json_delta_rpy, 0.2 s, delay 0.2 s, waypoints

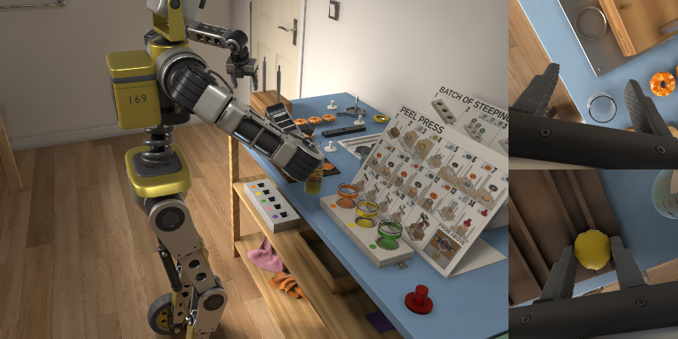R 384 -76 22, 27 -6 -96, -20 -98 0, 38. L 383 367 170, 26 32 -91, 78 -62 0, 72. Base. Camera -163 -1164 716, 31 81 -49, 93 -35 0

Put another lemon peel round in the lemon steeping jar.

{"right": {"position": {"x": -7.6, "y": -11.1, "z": 31.6}, "rotation": {"roll": 0.0, "pitch": -0.1, "yaw": 0.0}, "grip": 0.32}}
